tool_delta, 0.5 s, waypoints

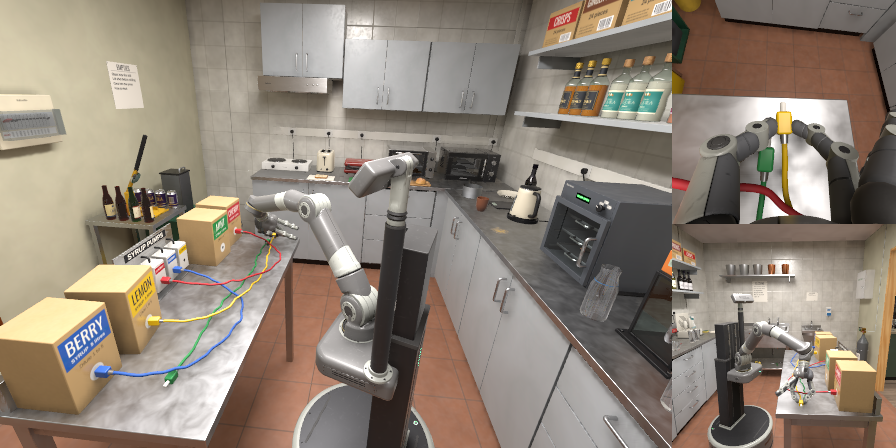R -305 696 1545, 16 78 60, 99 -9 -14, 14, tips 0 -19 174, 30 126 155, 0 18 177, -30 127 155. Base. Camera 736, 2 37 93, 100 -4 0

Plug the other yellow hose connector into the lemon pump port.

R531557428522515453486t500534481i500500500m500449466r500500500 B500500500
